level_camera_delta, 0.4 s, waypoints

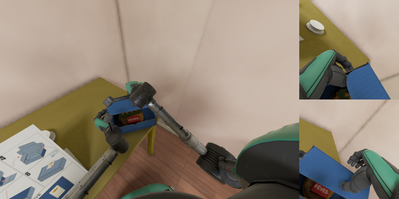R -80 374 382, -9 95 28, -31 -30 90, 55, tips 15 11 125, 21 82 125, 4 82 125, -12 82 122, -28 84 109. L -205 446 358, 2 26 97, 99 -14 2, 5, tips 14 -36 124, 22 -56 125, 8 -58 126, -13 -59 122, -27 -54 109. Base. Head -18 42. Camera 592, 1 71 71, 100 -2 0

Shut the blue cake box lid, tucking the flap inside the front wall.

R500500500500500500501t500500499m500500500l500499500 L502500496501505502515t500506500i499491500m497492499r500494499l500487500 B500500500
